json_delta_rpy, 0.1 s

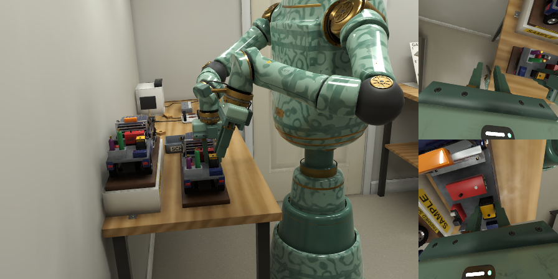R 392 66 911, 0 1 -100, -99 16 0, 29. L 422 275 1018, 34 -5 -94, -14 -99 0, 25. Base. Camera 638 1122 1348, -21 -92 -33, -97 24 -6

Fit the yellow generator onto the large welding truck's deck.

{"right": {"position": {"x": 0.2, "y": 0.2, "z": 1.3}, "grip": 0.37}}
